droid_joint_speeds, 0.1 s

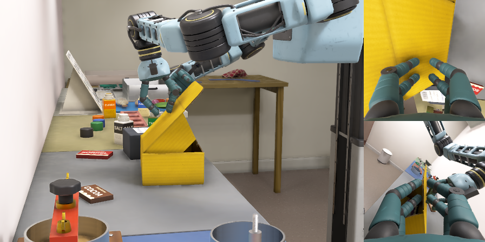R joints 11 66 -41 108 155 -62 -62, 350 -122 215, -8 100 -4, 73 8 68, 8, tips 19 -12 131, 19 12 131, -19 12 131, -19 -13 131. L joints 71 5 -77 77 80 -100 -109, 421 -46 171, -20 0 -98, 98 1 -20, 18, tips 19 17 131, 19 -17 131, -19 -17 131, -19 17 131. Torso joints 764. Base. Camera 450 1366 385, -6 -98 -17, -100 6 0

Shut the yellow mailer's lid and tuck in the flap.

[-0.17, -0.12, 0.24, -0.01, -0.17, -0.04, 0.12, 1.00, 0.000, 0.015, 0.000, 0.000, -0.014, 0.000, 0.000, -0.014, 0.000, 0.000, 0.000, 0.000, -0.01, 0.00, 0.00, 0.00, -0.01, 0.01, 0.00, 0.83, 0.000, 0.000, 0.000, 0.000, 0.000, 0.000, 0.000, 0.000, 0.000, 0.000, 0.000, 0.000, 0.004, 0.000, 0.000, 0.00]
